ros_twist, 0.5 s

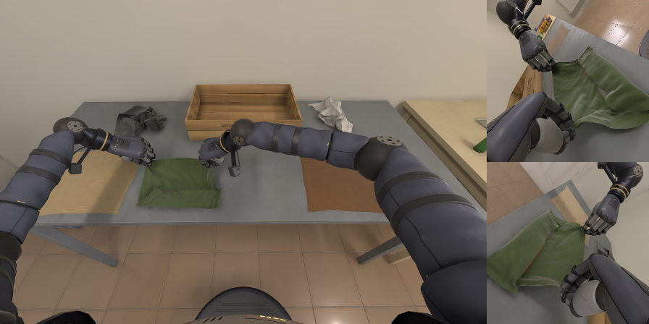R 556 106 89, 28 1 -96, 5 100 2, 0, tips 16 45 121, 21 56 125, 4 53 123, -13 51 122, -27 54 109. L 563 351 88, 27 -4 -96, -3 100 -5, 0, tips 16 -44 122, 21 -58 126, 4 -55 124, -12 -52 122, -28 -54 109. Base. Head 0 50. Camera 127 1 615, 64 0 -77, 0 -100 0

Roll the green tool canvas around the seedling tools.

right_twist: {linear: {x: -0.027, y: 0.000, z: 0.021}, angular: {x: 0.00, y: -0.09, z: 0.00}}
right_gripper: {position: 0.000}
right_thumb: {thumb_x: 0.000, thumb_y: 0.000, thumb_z: 0.000}
right_index: {index_x: 0.000, index_y: 0.000, index_z: 0.000}
right_middle: {middle_x: 0.000, middle_y: 0.000, middle_z: 0.000}
right_ring: {ring_x: 0.000, ring_y: 0.000, ring_z: 0.000}
right_little: {little_x: 0.000, little_y: 0.000, little_z: 0.000}
left_twist: {linear: {x: -0.028, y: -0.001, z: 0.021}, angular: {x: 0.00, y: -0.10, z: 0.00}}
left_gripper: {position: 0.000}
left_thumb: {thumb_x: 0.000, thumb_y: 0.000, thumb_z: 0.000}
left_index: {index_x: 0.000, index_y: 0.000, index_z: 0.000}
left_middle: {middle_x: 0.000, middle_y: 0.000, middle_z: 0.000}
left_ring: {ring_x: 0.000, ring_y: 0.000, ring_z: 0.000}
left_little: {little_x: 0.000, little_y: 0.000, little_z: 0.000}
cmd_vel: {linear: {x: 0.000, y: 0.000}, angular: {z: 0.000}}
head: {pan: 0.00, tilt: 0.00}
